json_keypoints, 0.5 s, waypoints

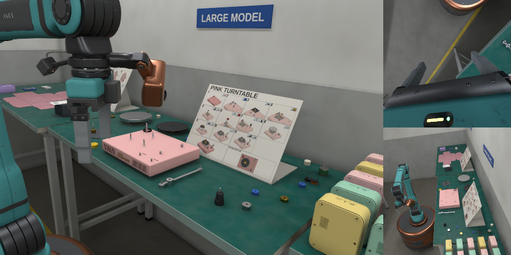R 419 -267 270, 0 0 -100, 0 100 0, 110. Base. Camera 579 -756 460, 2 95 -30, 100 -1 3
{"arm": {"points": [419.1, -266.5, 389.8, 418.7, -331.5, 269.9, 418.8, -201.5, 269.8]}, "base": [0.0, 0.0, 0.000]}

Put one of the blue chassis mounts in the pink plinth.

{"arm": {"points": [441.8, -248.7, 384.0, 446.1, -287.1, 264.0, 436.8, -210.3, 264.1]}}
